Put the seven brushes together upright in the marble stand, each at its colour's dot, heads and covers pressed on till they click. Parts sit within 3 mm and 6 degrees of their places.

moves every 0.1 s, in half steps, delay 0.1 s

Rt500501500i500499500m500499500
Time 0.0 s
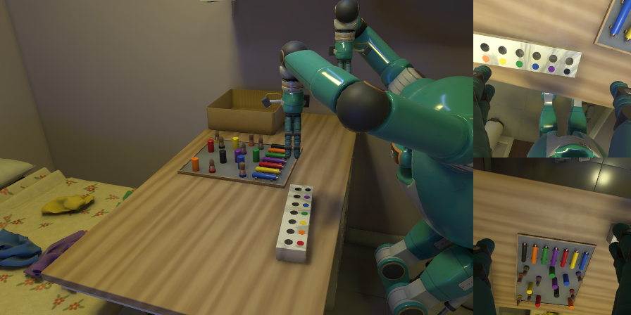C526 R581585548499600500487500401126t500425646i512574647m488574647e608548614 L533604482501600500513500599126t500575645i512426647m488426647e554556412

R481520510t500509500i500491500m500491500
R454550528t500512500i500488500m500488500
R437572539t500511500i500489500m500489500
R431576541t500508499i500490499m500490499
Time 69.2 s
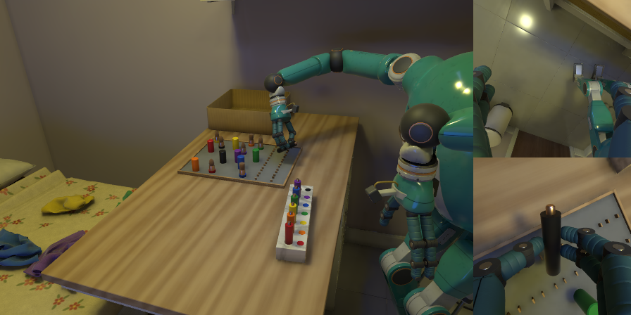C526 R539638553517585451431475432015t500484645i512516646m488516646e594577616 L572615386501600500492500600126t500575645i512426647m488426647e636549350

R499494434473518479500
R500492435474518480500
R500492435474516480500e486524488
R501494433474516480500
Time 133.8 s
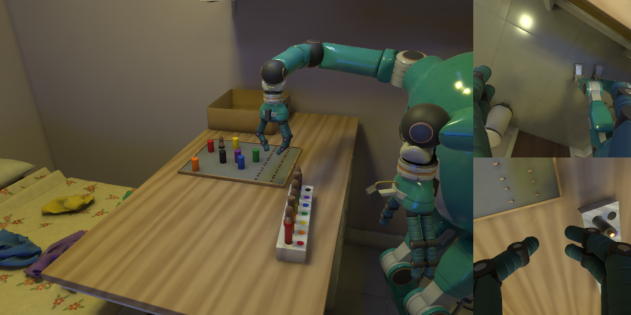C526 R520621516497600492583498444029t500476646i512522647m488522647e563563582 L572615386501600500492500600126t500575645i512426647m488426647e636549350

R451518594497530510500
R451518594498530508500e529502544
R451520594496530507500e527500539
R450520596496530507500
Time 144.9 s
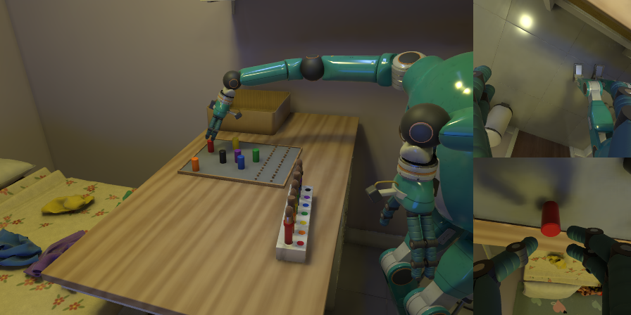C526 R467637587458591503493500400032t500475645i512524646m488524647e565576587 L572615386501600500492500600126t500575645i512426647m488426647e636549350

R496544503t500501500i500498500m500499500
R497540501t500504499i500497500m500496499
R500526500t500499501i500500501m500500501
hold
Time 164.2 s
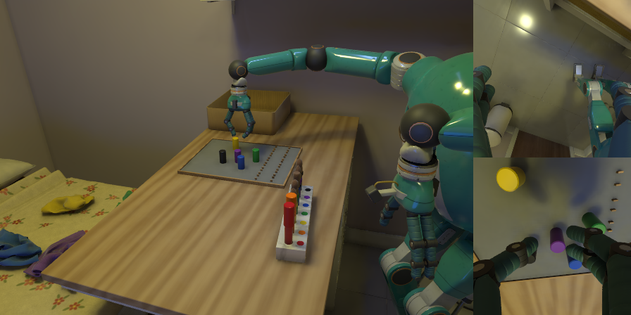C526 R495632575497599489591499459031t500476645i512524647m488524647e570569594 L572615386501600500492500600126t500575645i512426647m488426647e636550350

R477528592507500499500
R485516555
R495506518
Ri500501500
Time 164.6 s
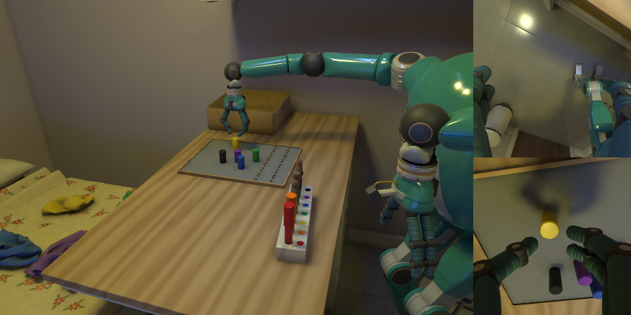C526 R491637590497600493591500459031t500476645i512524647m488524647e567573590 L572615386501600500492500600126t500575645i512426647m488426647e636550350

hold
R499502502i500499500m500499500
R498516504t500503499i500496499m500496499
R495534504t500500501i500499500m500499500
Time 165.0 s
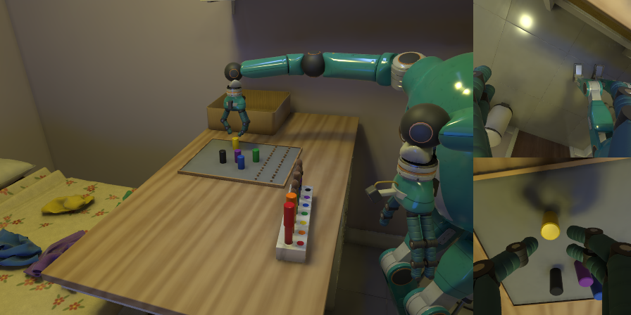C526 R491637591497600493591500459031t500476645i512524647m488524647e567573590 L572615386501600500492500600126t500575645i512426647m488426647e636550350

R495544504t500504499i500496499m500496499
R496544503t500500501i500501500m500501500
R500528500m500501500
hold
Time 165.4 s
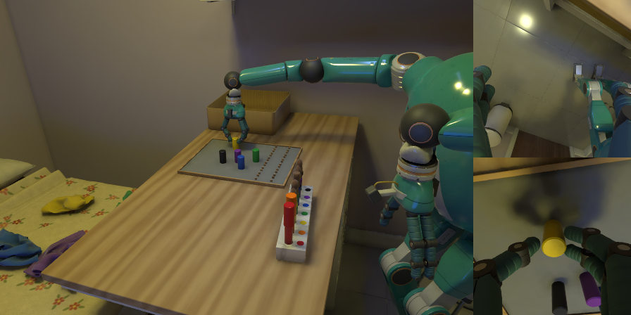C526 R490646591497600493591500459027t500478645i512521646m488521646e565578588 L572615386501600500492500600126t500575645i512426647m488426647e636550350

R500500500t500499500
hold
Rt500505500i500496500m500496500
Ri500490500m500490500
R500502500t500505500m500496500
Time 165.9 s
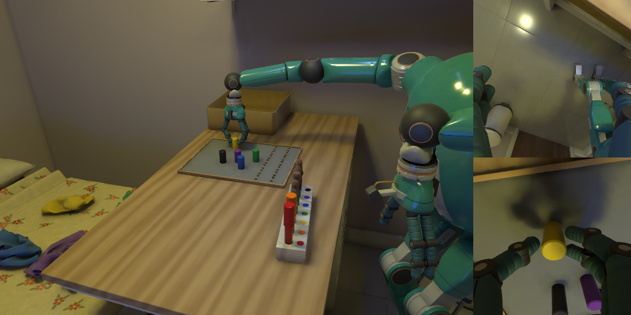C526 R490646591497600493591500459022t500480646i512519646m488519646e565579588 L572615386501600500492500600126t500575645i512426647m488426647e636550350

Rt500505500i500495500m500495500
R500496500t500508497i500497498m500496498
R501462498t500522490i500486494m500485494e500474504
R501428489t500532481i500476488m500476488e506454510
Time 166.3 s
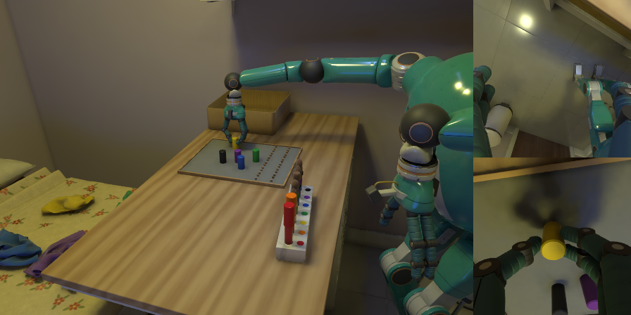C526 R490646591497600493591500459018t500482646i512517647m488517646e565579588 L572615386501600500492500600126t500575645i512426647m488426647e636550350

R511428458500500500500t500533481i500474488m500474488
R522452424t500533480i500472486m500473487
R526466403501500498500m500472487
R528474395499500497500i500471486
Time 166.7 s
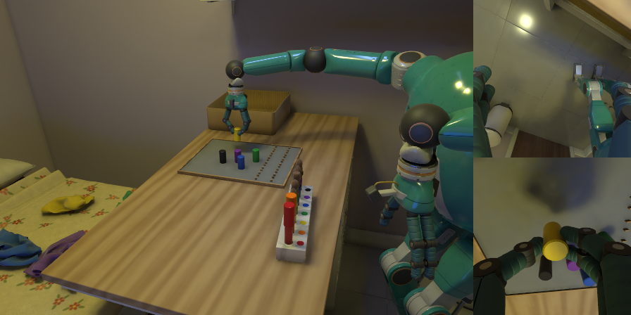C526 R493632580497600494591500459015t500484644i512516646m488516646e568570592 L572615386501600500492500600126t500575645i512426647m488426647e636549350

R529480393499500497500e497482496
R529480393499500497500e492482489
R528482395e489488483
R529482393e484490475
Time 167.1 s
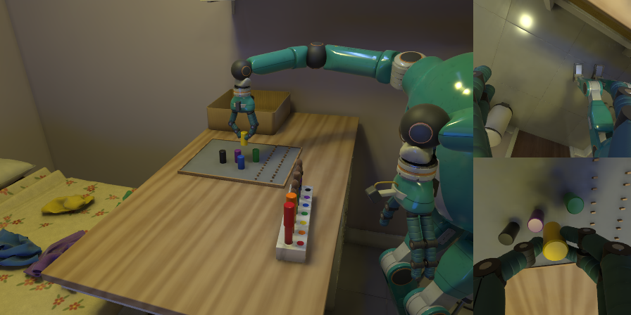C526 R500628556498600494591499459015t500484644i512516646m488516646e568566592 L572615386501600500492500600126t500575645i512426647m488426647e636550350

R529480393e480488469
R529480393499500497500e476490460
R529482393e474490455
R528482395
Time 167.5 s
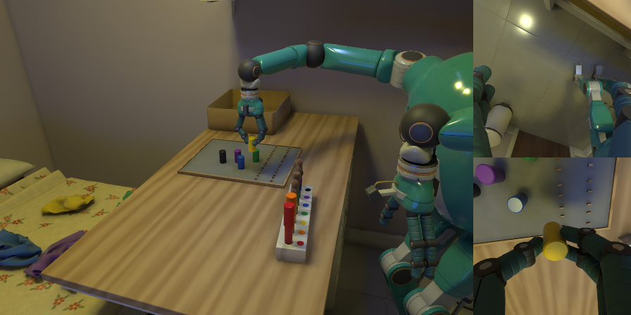C526 R506623533499600493591498459015t500484644i512516646m488516646e565564585 L572615386501600500492500600126t500575645i512426647m488426647e636549350

R528482395499498497500
R529480393
R529480393
R530480391e478486430
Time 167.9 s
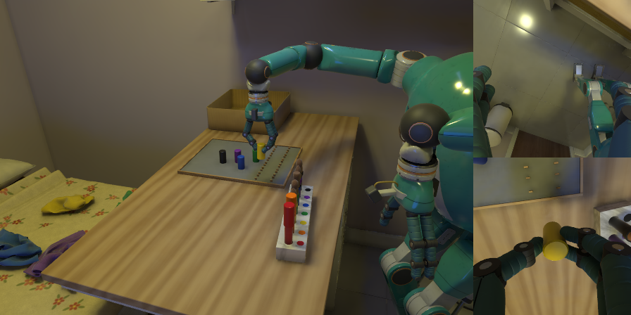C526 R513619510501600493592497460015t500484644i512516646m488516646e559562574 L572615386501600500492500600126t500575645i512426647m488426647e636549350

R529480393499500497500e481484424
R528480395
R529480393
R529482393
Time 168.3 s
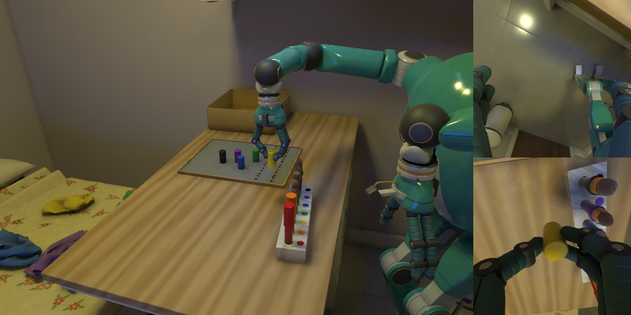C526 R519615486502600493591495460015t500484644i512516646m488516646e555560557 L572615386501600500492500600126t500575645i512426647m488426647e636550350

R530482391
R529482393e504488403
R531480394499500497500e512484400
R529482402e517490407
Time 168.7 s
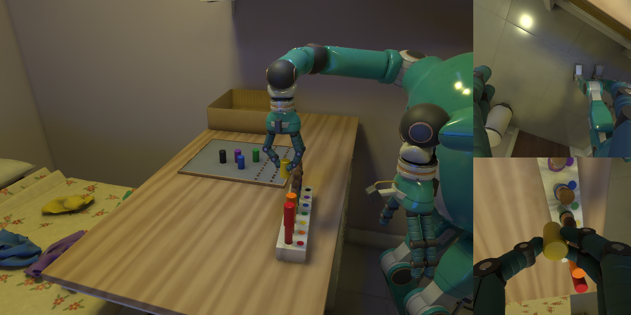C526 R526611463502600493591495460015t500484644i512516646m488516646e554558537 L572615386501600500492500600126t500575645i512426647m488426647e636550350

R518490440e513494441
hold
Rt500532482i500471485m500472486
R499502502
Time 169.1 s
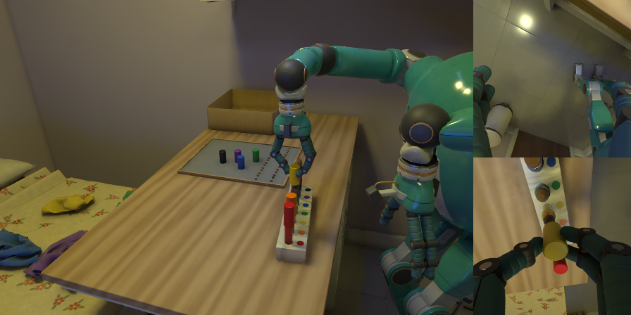C526 R529609452503600493591494460015t500484644i512516646m488516646e557556524 L572615386501600500492500600126t500575645i512426647m488426647e636549350

R500502500
R497510501
R496520503498500499500
R496532503
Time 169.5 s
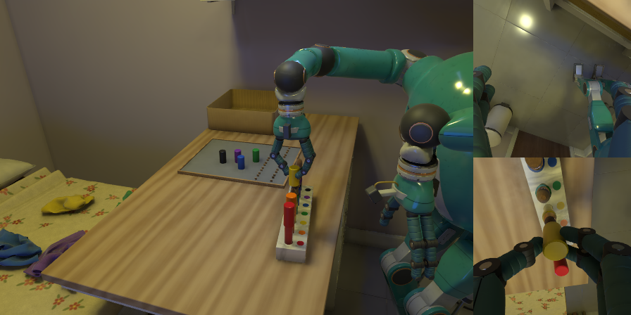C526 R529610452503600492591494460015t500484644i512516646m488516646e557557524 L572615386501600500492500600126t500575645i512426647m488426647e636549350

R499538502
R500540500
R500538500
R500536500
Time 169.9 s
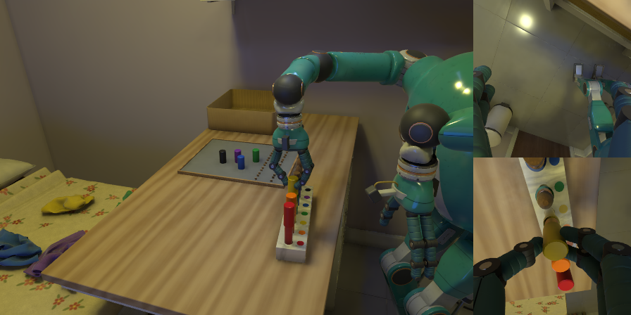C526 R528618452504600492591493460015t500484644i512516646m488516646e556562525 L572615386501600500492500600126t500575645i512426647m488426647e636549350

R500530500
R500526500
R500522500
R499528502
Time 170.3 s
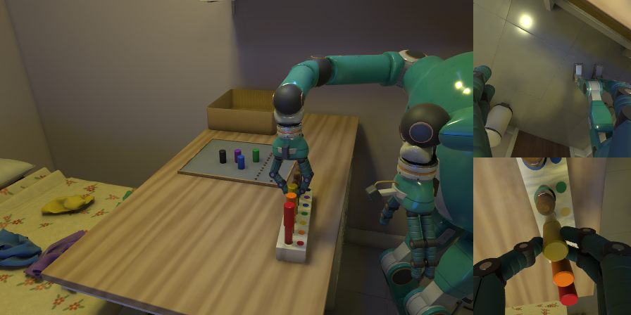C526 R529623452503600491591493460015t500484644i512516646m488516646e556565526 L572615386501600500492500600126t500575645i512426647m488426647e636549350

R499532502
R499532502t500533480i500473487m500473487
hold
hold
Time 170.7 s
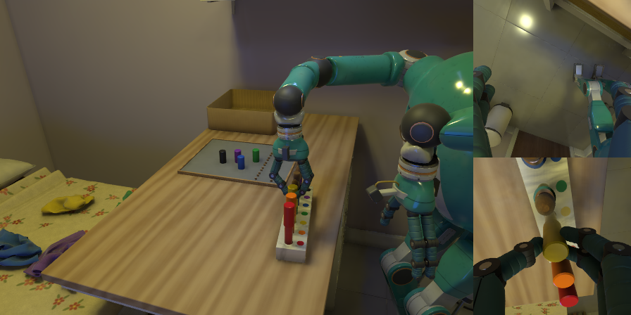C526 R528624452503599490591493460014t500485644i512517646m488516646e556566526 L572615386501600500492500600126t500575645i512426647m488426647e636549350

hold
R500522504t500525487i500478491m500478491
R500514504t500509497i500492498m500492498
R499508502t500499500i500500501m500500501
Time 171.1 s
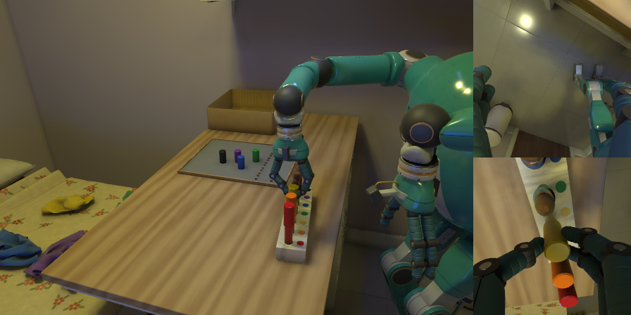C526 R529624452504599491591493460015t500485643i512518646m488517646e556566526 L572615386501600500492500600126t500575645i512426647m488426647e636549350

R499502502t500498500i500501500m500501500
Rt500497500i500503500m500502500
Rt500497500m500503500
Ri500503500m500503500
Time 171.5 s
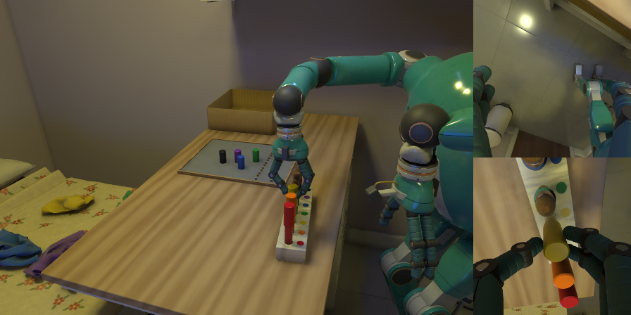C526 R529624452504600491591493460022t500481644i512521646m488520646e556566526 L572615386501600500492500600126t500575645i512426647m488426647e636549350

hold
Rt500497501m500502500
Rt500497501i500501500m500502500
R500494500t500496501i500501500m500502500e501488498
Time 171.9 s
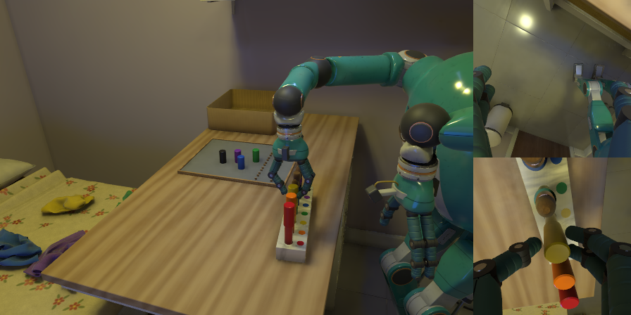C526 R529624452504600491591493460026t500479644i512522646m488522646e556566526 L572615386501600500492500600126t500575645i512426647m488426647e636549350

R500460500t500497501i500501500
R498430508i500501500
R494446537
R490480571503500499500t500499500
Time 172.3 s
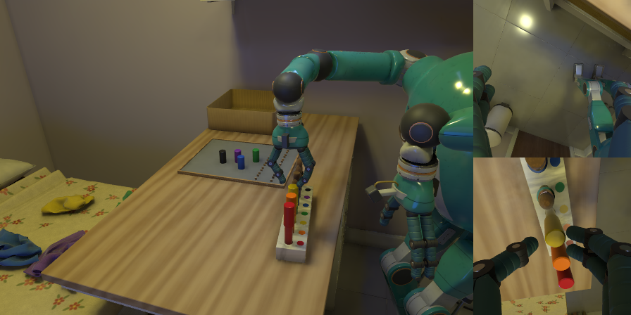C526 R528614454503600491591493460031t500476645i512523646m488524646e556561526 L572615386501600500492500600126t500575645i512426647m488426647e636549350

R483508593e489498585
R482520599502500501500e492502588
R484524600504500502500e498508589
R484522600e503510585
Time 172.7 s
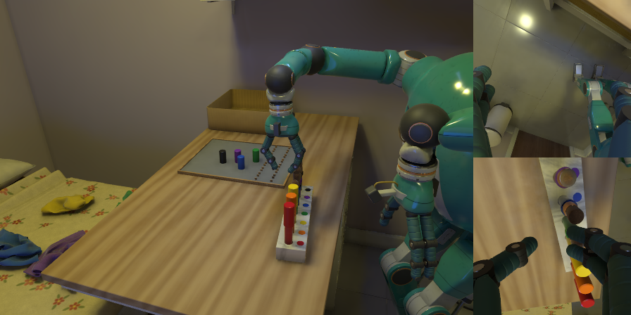C526 R524617477503600493591495460032t500475645i512524646m488524646e554560548 L572615386501600500492500600126t500575645i512426647m488426647e636549350

R482526599503500499500e507510581
R482526599503500499500e513508579
R484524600
R484522600502500501500
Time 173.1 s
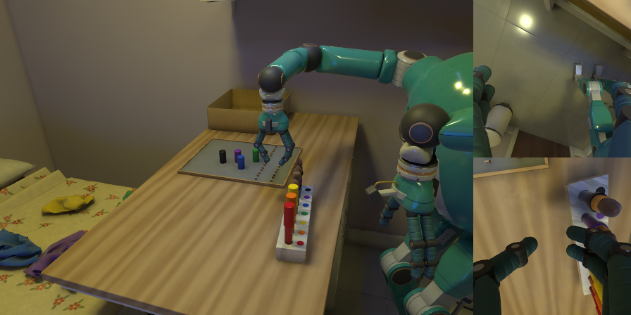C526 R521621496502600495591496459032t500475645i512524646m488524646e555562561 L572615386501600500492500600126t500575645i512426647m488426647e636549350

R485526598504500502500
R484524600
R484524600503500499500e528502562
R482524599503500499500
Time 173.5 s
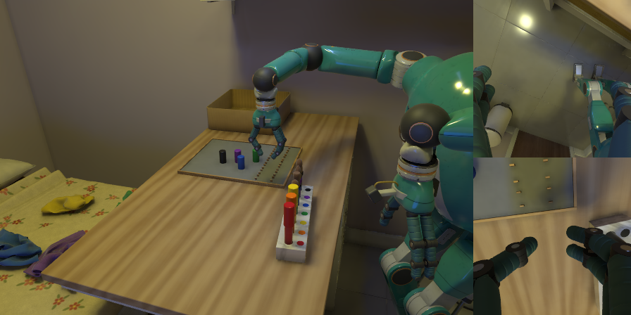C526 R517627518501600496591497460032t500475645i512524646m488524646e560564577 L572615386501600500492500600126t500575645i512426647m488426647e636549350

R482524599504500502500
R484524600
R485524598502500501500
R484524600e529502540
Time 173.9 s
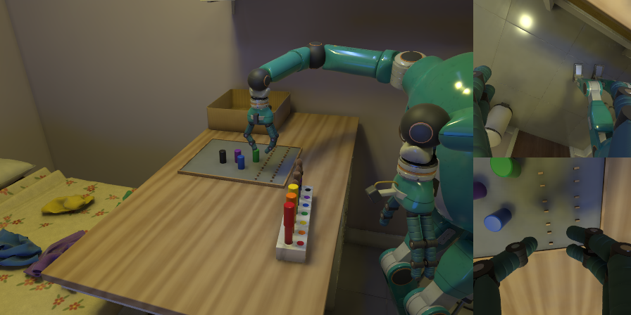C526 R514632539501600498591499460032t500475645i512524646m488524646e567566589 L572615386501600500492500600126t500575645i512426647m488426647e636549350

R485524598502500501500
R485522594504500502500
R490514558
R497504519
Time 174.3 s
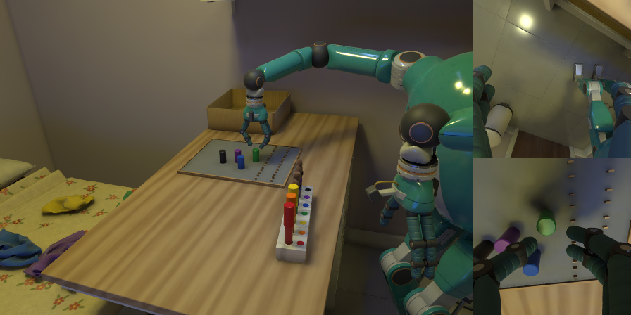C526 R510637560500600500591500460032t500475645i512524646m488524646e573567597 L572615386501600500492500600126t500575645i512426647m488426647e636549350

hold
hold
R497518501
R495536504t500504499i500497499m500497499
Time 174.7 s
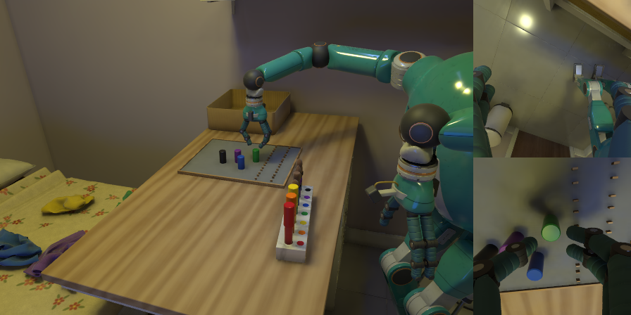C526 R510637560500600500591500460032t500475645i512524646m488524646e573567598 L572615386501600500492500600126t500575645i512426647m488426647e636549350

R497546505t500502500i500499500m500499500
R499544502t500505499i500496499m500496499
R501530498t500499501i500501501m500501501
Ri500500501m500500501
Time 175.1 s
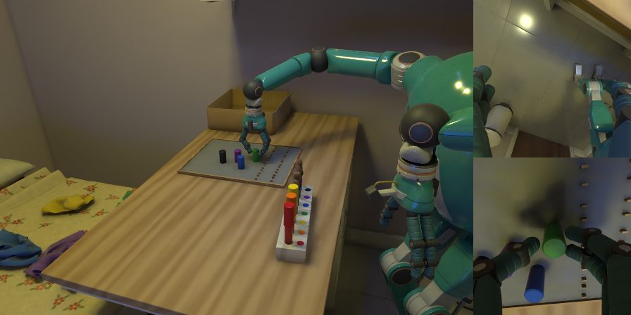C526 R510646561500600500592500460026t500478645i512521646m488521646e572571597 L572615386501600500492500600126t500575645i512426647m488426647e636549350

Rt500498501i500501501
hold
Rt500504500i500495500m500495500
Rt500505500m500494500
R499502502t500505500i500494500m500494500
Rt500505500i500494500m500494500
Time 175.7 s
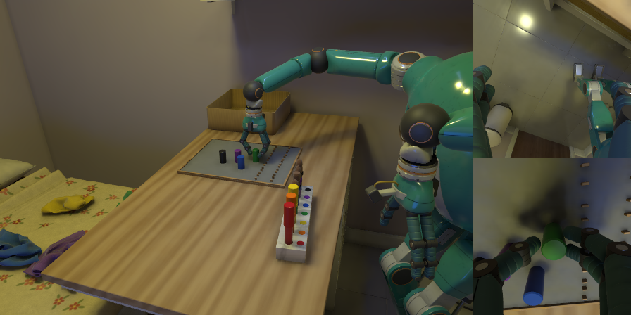C526 R510647561500600500592500460023t500480646i512519647m488519647e572572597 L572615386501600500492500600126t500575645i512426647m488426647e636549350

R500496500t500501499i500499499m500498499
R501464498t500514494i500489496m500489496
R502430492t500527486i500480491m500480491e502464501
R507420465t500534480i500474487m500474487e494458490
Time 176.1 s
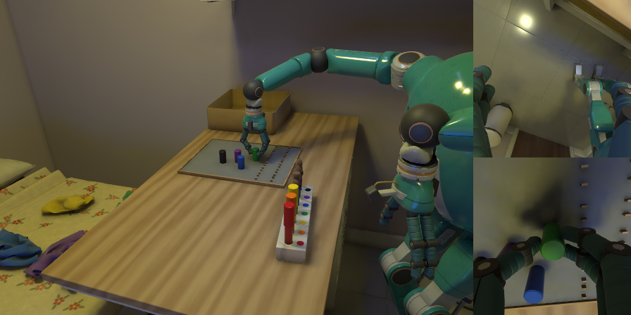C526 R510644561500600500592500460018t500481645i512517647m488516647e573571597 L572615386501600500492500600126t500575645i512426647m488426647e636549350

R514430435t500533480i500473486m500473486
R518444414499500497500t500532481i500472486
R520456406m500472486
R520458402
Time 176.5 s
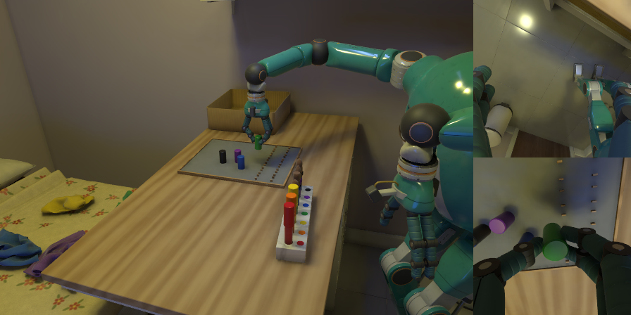C526 R513628546501600500591499460015t500484644i512516646m488515646e569563592 L572615386501600500492500600126t500575645i512426647m488426647e636549350

R521460400
R521464400499500497500e468482445
R519468399e470482441
R522470398499500497500e472484438
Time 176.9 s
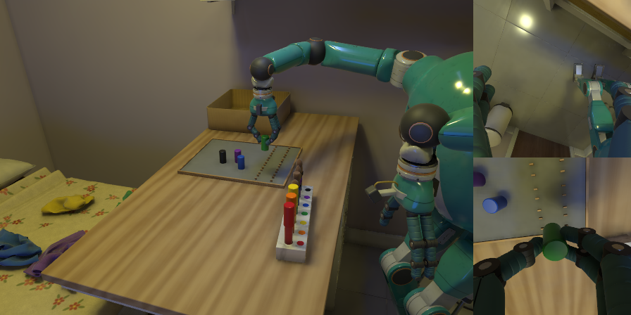C526 R517620527501600500591498460015t500484644i512516646m488515646e564560584 L572615386501600500492500600126t500575645i512426647m488426647e636549350

R523472397
R522476398
R521478396498500499500
R522480394
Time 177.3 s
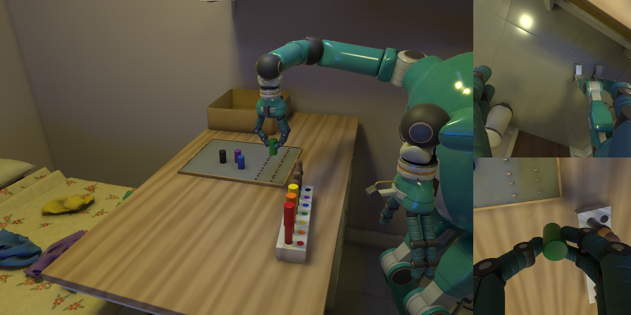C526 R522614505503600499591497460015t500484644i512516646m488515646e558558569 L572615386501600500492500600126t500575645i512426647m488426647e636549350

R524484395498500499500e486486416
R523488397
R524492395498500499500
R524496395499500497500
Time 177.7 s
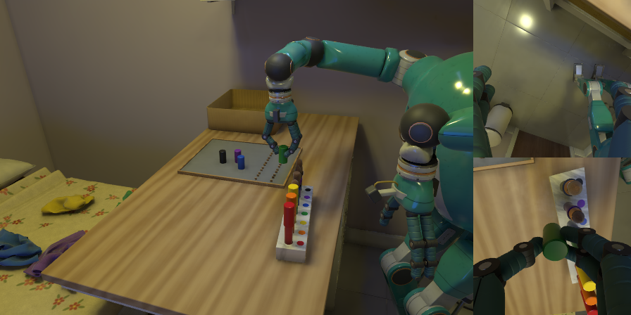C526 R527610482504600498591496459015t500484644i512516646m488515646e555556551 L572615386501600500492500600126t500575645i512426647m488426647e636549350

R520494402
R513496441
hold
R499502502
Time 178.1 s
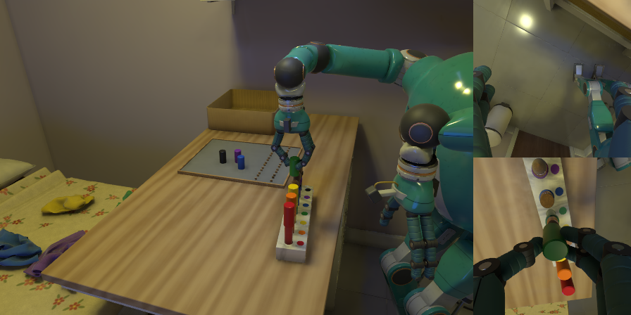C526 R531609463505600499591495459015t500484644i512516646m488515646e555556533 L572615386501600500492500600126t500575645i512426647m488426647e636549350

hold
hold
hold
R501512498498500499500
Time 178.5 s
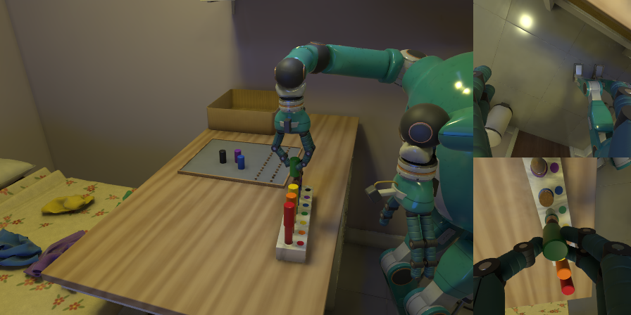C526 R531610463505600498591495459015t500484644i512516646m488515646e555556533 L572615386501600500492500600126t500575645i512426647m488426647e636549350

R501526498496500498500e497510505
R501542498e497516505
R498548499
R500544500
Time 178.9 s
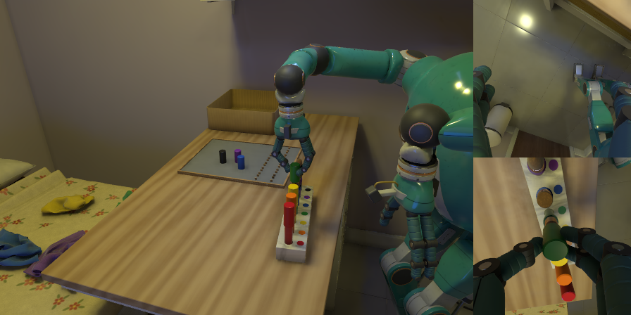C526 R531615463506600497591493460015t500484644i512516646m488515646e555559534 L572615386501600500492500600126t500575645i512426647m488426647e636549350

R500538500
R500530500
R500528500
R501524498
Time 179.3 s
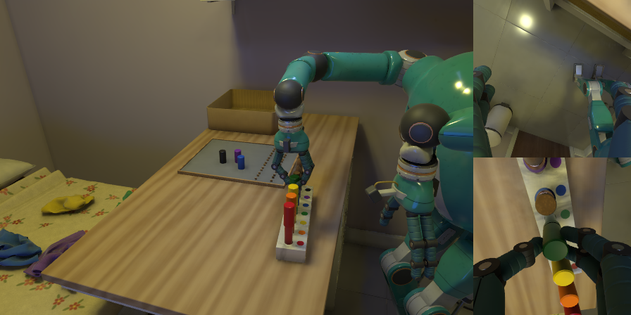C526 R531623462506600497591493460015t500484644i512516646m488515646e554564534 L572615386501600500492500600126t500575645i512426647m488426647e636549350

R502530501t500531482i500471485
R499530502t500532481i500472487m500473486
hold
hold
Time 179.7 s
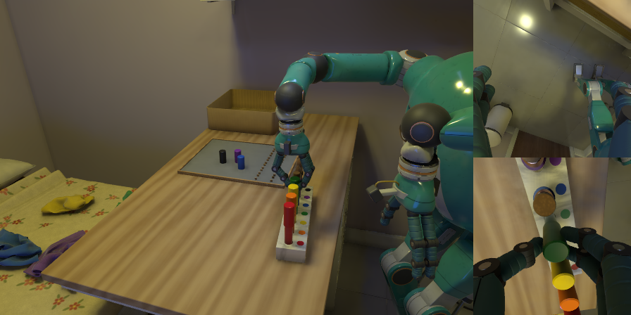C526 R531624462505600496591493460014t500485643i512517646m488515646e554564534 L572615386501600500492500600126t500575645i512426647m488426647e636549350

hold
R501520503t500524487i500478491m500479491
R501514503t500509497i500492498m500492498
R501508503t500499500i500501500m500501500
R499504502t500498500i500502500m500502500
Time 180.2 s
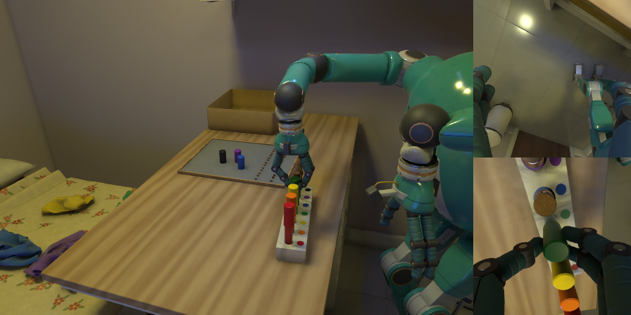C526 R531624462506600496591493460016t500484643i512518646m488517646e554565534 L572615386501600500492500600126t500575645i512426647m488426647e636549350

R499504502t500497500i500503500m500502500
Rt500497500i500503500m500503500
hold
Rm500503500
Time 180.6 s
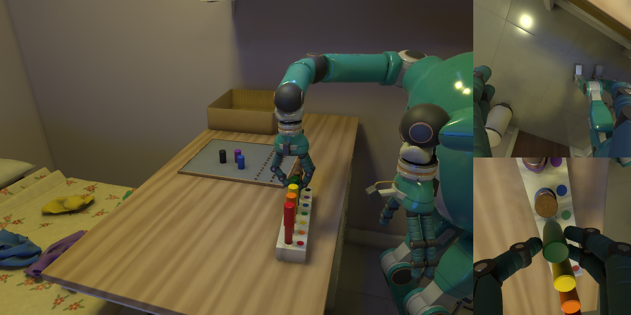C526 R531625462506600496591493460023t500480644i512521646m488520646e554565534 L572615386501600500492500600126t500575645i512426647m488426647e636549350

Rt500498501i500501500m500503500
Rt500497501i500501500
R500494500t500496501i500502500m500502500
R499462506t500497501
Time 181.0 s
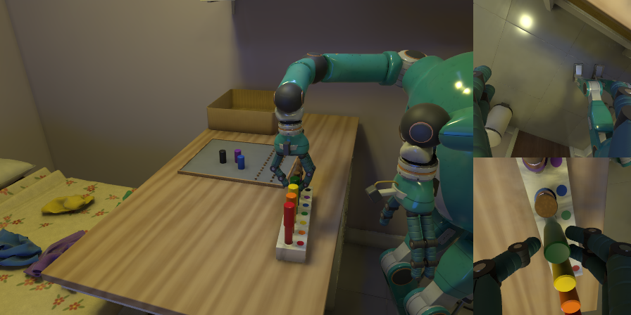C526 R531624462506600496591493460029t500477644i512523646m488523646e554564534 L572615386501600500492500600126t500575645i512426647m488426647e636549350

R493434517t500498501e503460515
R479458548e501470541
R467502580502500501500
R460524597t500499500
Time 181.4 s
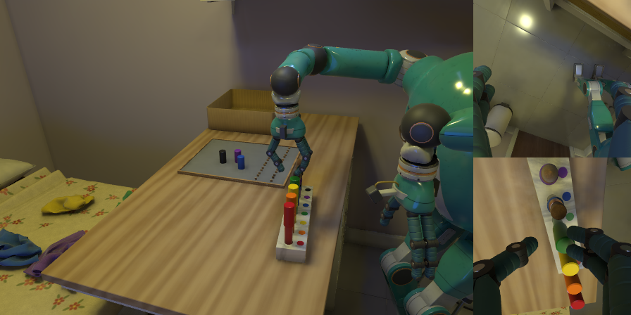C526 R528616470505600497591494460031t500475645i512524646m488524646e554559538 L572615386501600500492500600126t500575645i512426647m488426647e636549350

R460528597501500503500
R460526594
R461526595e508508567
R461526595502500501500
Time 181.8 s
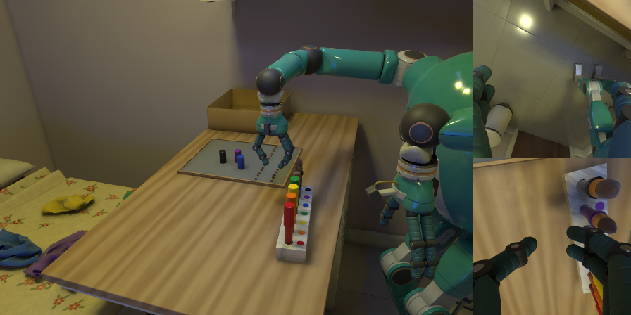C526 R519622491504600497591495460032t500475645i512524646m488524646e554562555 L572615386501600500492500600126t500575645i512426647m488426647e636549350

R462526593
R461526595502500501500
R460526594
R460526594501500503500e515506544
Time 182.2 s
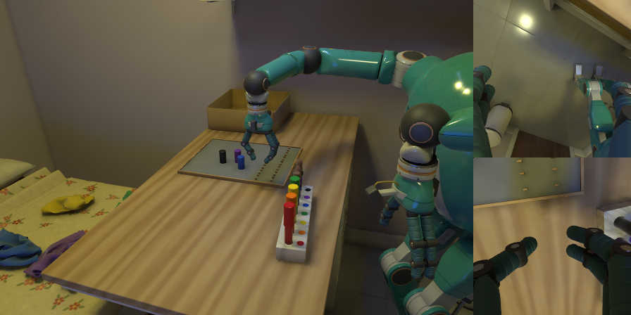C526 R511627511503600498591496460032t500475645i512524646m488524646e557565568 L572615386501600500492500600126t500575645i512426647m488426647e636549350

R461526595503500504500
R461524595
R462528593502500501500
R461526595501500503500
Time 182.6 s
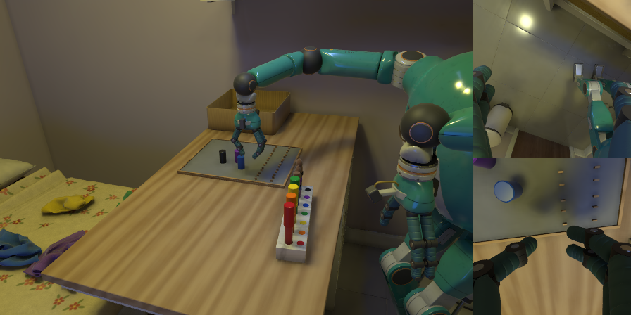C526 R501633535501600499591498460032t500475645i512524646m488524646e560568578 L572615386501600500492500600126t500575645i512426647m488426647e636549350

R464524590
R478514554
hold
hold
